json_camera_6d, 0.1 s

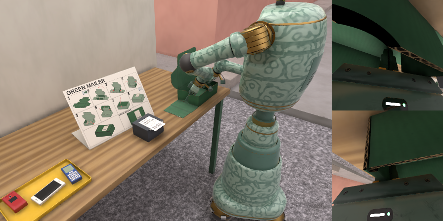R 268 -172 1669, -39 57 72, -61 43 -67, 10. L 137 -75 1535, -45 69 57, -30 49 -82, 2. Base. Camera 764, -2 -85 -53
{"right": {"position": [0.268, -0.172, 1.669], "rotation": [0.691, 0.702, -0.173, -0.606, 0.433, -0.667], "gripper": 0.010}, "left": {"position": [0.137, -0.075, 1.535], "rotation": [0.842, 0.539, 0.014, -0.298, 0.487, -0.821], "gripper": 0.002}, "base": [0.000, 0.000, 0.000]}

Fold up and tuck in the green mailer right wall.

{"right": {"position": [0.268, -0.159, 1.680], "rotation": [0.698, 0.694, -0.174, -0.599, 0.434, -0.672], "gripper": 0.008}, "left": {"position": [0.135, -0.065, 1.543], "rotation": [0.842, 0.539, 0.010, -0.310, 0.499, -0.809], "gripper": 0.000}, "base": [0.000, 0.000, 0.000]}
